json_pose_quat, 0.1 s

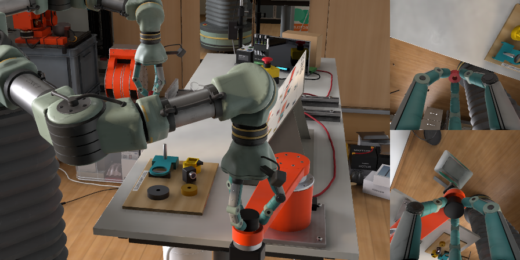R 278 -709 184, 0 -1 -100, -74 67 -1, 34, tips 0 -26 146, 20 12 146, -22 13 146. L 579 20 169, 0 0 -100, 0 -100 0, 21, tips 0 18 146, 16 -9 147, -16 -9 146. Base. Camera -361 -1359 723, 58 72 -38, 78 -63 -1
{"right": {"position": [0.278, -0.709, 0.184], "rotation": [0.002, 0.405, -0.914, 0.005], "gripper": 0.034, "thumb": [0.000, -0.026, 0.146], "index": [0.020, 0.012, 0.146], "middle": [-0.022, 0.013, 0.146]}, "left": {"position": [0.579, 0.020, 0.169], "rotation": [0.001, -1.000, 0.000, 0.001], "gripper": 0.021, "thumb": [0.000, 0.018, 0.146], "index": [0.016, -0.009, 0.147], "middle": [-0.016, -0.009, 0.146]}, "base": [0.000, 0.000, 0.000]}

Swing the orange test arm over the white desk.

{"right": {"position": [0.261, -0.672, 0.185], "rotation": [0.001, 0.344, -0.939, 0.000], "gripper": 0.019, "thumb": [0.000, -0.013, 0.141], "index": [0.006, 0.004, 0.139], "middle": [-0.007, 0.003, 0.138]}, "left": {"position": [0.580, 0.019, 0.169], "rotation": [0.000, -1.000, 0.000, 0.000], "gripper": 0.006, "thumb": [0.000, 0.010, 0.143], "index": [0.007, -0.003, 0.142], "middle": [-0.007, -0.004, 0.142]}}
